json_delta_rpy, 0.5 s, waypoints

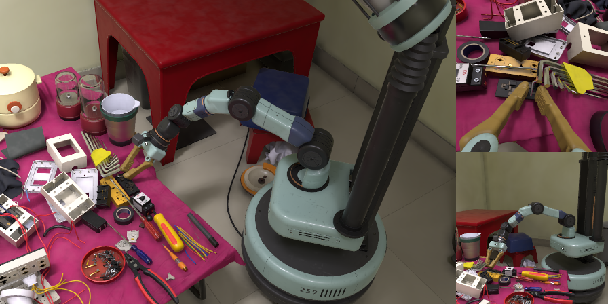R 564 49 316, 57 44 -69, 64 -77 4, 13. Camera 163 1020 1391, 9 -72 -69, -98 -19 8

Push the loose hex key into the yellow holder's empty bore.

{"arm": {"position": {"x": -6.6, "y": -6.1, "z": 10.3}, "rotation": {"roll": -1.3, "pitch": -0.9, "yaw": 1.4}, "grip": 0.53}}
